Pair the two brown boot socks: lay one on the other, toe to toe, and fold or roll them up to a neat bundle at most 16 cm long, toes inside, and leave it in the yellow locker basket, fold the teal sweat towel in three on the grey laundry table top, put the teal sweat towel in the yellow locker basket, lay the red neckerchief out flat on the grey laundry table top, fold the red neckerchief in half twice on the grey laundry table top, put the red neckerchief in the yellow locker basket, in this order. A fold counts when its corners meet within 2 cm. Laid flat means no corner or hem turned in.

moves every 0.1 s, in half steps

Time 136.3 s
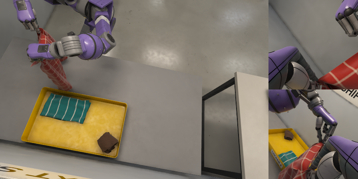C569 R399665381505599484527483405000t515538624i517551626m506545563r490543555e341662452 L407665342454589498589546504000t514462625i517448626m506455563r490457556e479685384

B499510502
B498512503
B498513504
B498516504
B498518504
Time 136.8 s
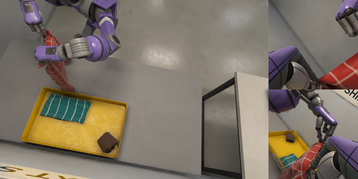C569 R407665378505599484528483405000t515538624i517551626m506545563r490543555e348662449 L415665339454589498589546505000t514462625i517448626m506455563r490457556e487685383

B497520505
B497521506
B497523506
B496525506
B496526507
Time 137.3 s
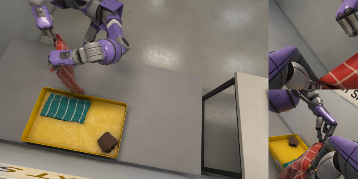C569 R421665374505599484530483406000t515538624i517551626m506545563r490543555e360662443 L429665334454589497588546507000t514462625i517448626m506455563r490457556e500685380

B496528507
B496530507
B496532508
B495532509
B495533509
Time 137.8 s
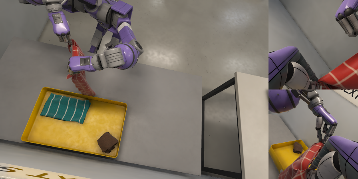C569 R438665368506599485532483407000t515538624i517551626m506545563r490543555e378662435 L448665329454589495588546509000t514462625i517448626m506455563r490457556e519685376

B495534508
B495536509
B495537509
B495538510
B494539510
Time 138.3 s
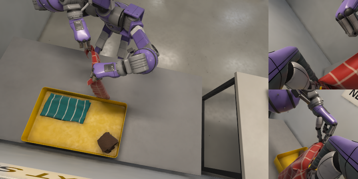C569 R463665361506599485536484408000t515538624i517551626m506545563r490543555e398662426 L474665322454589494588546513000t514462625i517448626m506455563r490457556e541685372

R498500501 B494540510
B494540510
B494540510
B494540510
B494541510
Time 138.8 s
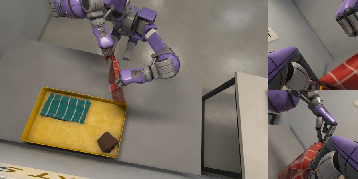C569 R488665355507599485539483409000t515538624i517551626m506545563r490543555e421662418 L501665317454589492587546516000t514462625i517448626m506455563r490457556e567685369

B494541511
B494542511
B494542511
B494541510
B494541510
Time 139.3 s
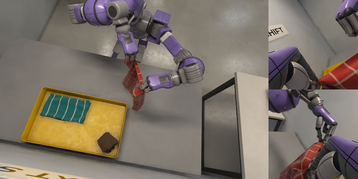C569 R515665349507599485543484411000t515538624i517551626m506545563r490543555e446662410 L530665312455589490586546519000t514462625i517448626m506455563r490457556e593685366

B494541510
B494540510
B495539510
B495538510
B494538510
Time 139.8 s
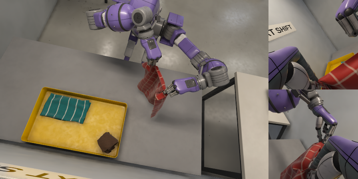C569 R541665345508599486546483413000t515538624i517551626m506545563r490543555e470662403 L557665308455589489586546523000t514462625i517448626m506455563r490457556e618685365

B494537509
B495537509
B495536509
B495533509
B495533509
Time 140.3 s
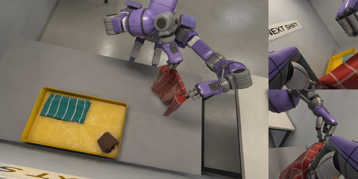C569 R565665342508599486549484414000t515538624i517551626m506545563r490543555e491662397 L582665306456589487585546526000t514462625i517448626m506455563r490457556e641685365

B496531508
B496530507
B496529507
B496527507
B496525506
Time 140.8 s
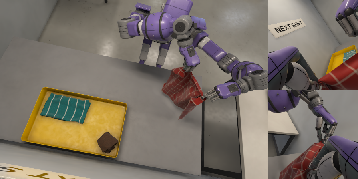C569 R582665340509599486551484416000t515538624i517551626m506545563r490543555e509662393 L600665304456589486584546528000t514462625i517448626m506455563r490457556e660685365

B497523506
B497521506
B497520505
B497519504
B498517504
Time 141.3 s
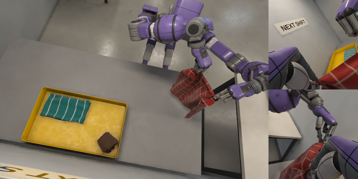C569 R598665340509599486553484417000t515538624i517551626m506545563r490543555e522662391 L617665304456589485584546530000t514462625i517448626m506455563r490457556e673685366

B498514504
B499512503
B499510503
B499508502
B499506502
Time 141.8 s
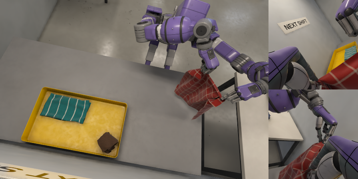C569 R606665339509599486554484417000t515538624i517551626m506545563r490543555e529662390 L625665304456589484583546531000t514462625i517448626m506455563r490457556e680685366

B499504501
hold
hold
hold
hold
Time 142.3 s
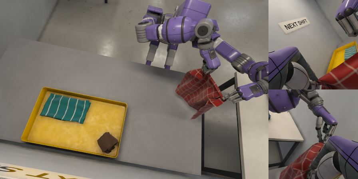C569 R607665339509599486554483417000t515538624i517551626m506545563r490543555e530662390 L626665304456589484583546531000t514462625i517448626m506455563r490457556e682685366

R513516500 L513518500500498500500
R522536500500502500500 L522538500500496500500
R508564494500506500500 L507564492498494501500
R476578488500510500500 L477580485498494501500
R438580480503512501500 L438584480500494500500
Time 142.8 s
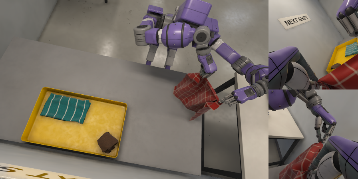C569 R607677338508599486550483415000t515538624i517551626m506545563r490543555e527667387 L626677302457588482582547533000t514462625i517448626m506455563r490457556e688694368

R415570478503512501500e428538509 L415572478e491534487
R409568479503512501500 L403570477500496500500
R410570481504512503500 L409570479
R414578481504510503500 L411578480500494500500
R420578480504510503500 L419580478
